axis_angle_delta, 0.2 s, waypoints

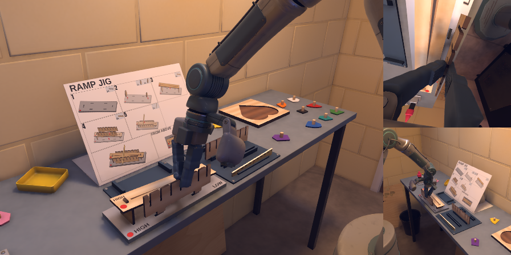R 512 113 76, 1 31 -95, -99 14 3, 5. Camera 116 582 505, 57 -71 -42, -78 -63 1

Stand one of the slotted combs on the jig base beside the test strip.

position: 1.0 -0.2 -1.6; rotation: 0.43 -0.37 -0.82 0.1; gripper: 0.0
